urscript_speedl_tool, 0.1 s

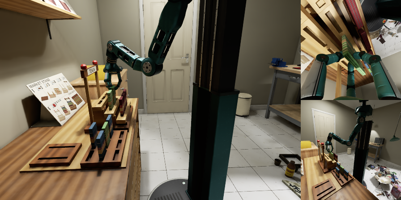R -235 251 984, 2 97 -26, 53 -23 -82, 24, tips 0 -23 153, 14 8 152, -19 11 152. Base. Camera 472, -1 32 95, 100 3 0

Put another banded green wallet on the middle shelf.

speedl(in_tool([-0.007, 0.000, 0.027, 0.00, 0.00, 0.00]), a=5)
rq_move(238)
set_thumb([0.000, 0.000, 0.000])
set_index([0.000, 0.000, 0.000])
set_middle([0.000, 0.000, 0.000])
set_base([0.000, 0.000, 0.00])
